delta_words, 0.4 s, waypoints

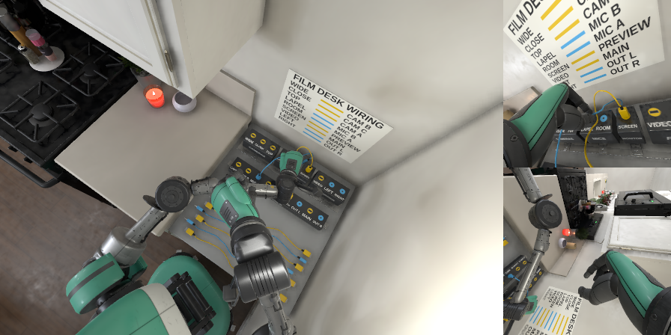R 27 519 154, 38 67 64, -85 -1 52, 10, tips 15 29 125, 15 65 125, 6 44 74, -10 40 66, -21 39 60. L 245 887 365, 23 92 33, -18 37 -91, 0, tips 15 -40 125, 17 -54 126, 7 -45 63, -10 -43 56, -22 -41 51. Base. Camera 1028, 8 93 36, 100 -8 0

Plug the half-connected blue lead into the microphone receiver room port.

R right 0 close 1t500500500i499500500m500500499r500500500l500500500 L left 48 up 69 away 36 tipaway 7 ccw 6 tipright 2t501479491i504522490m500500500r500500500l500500500 B500500500
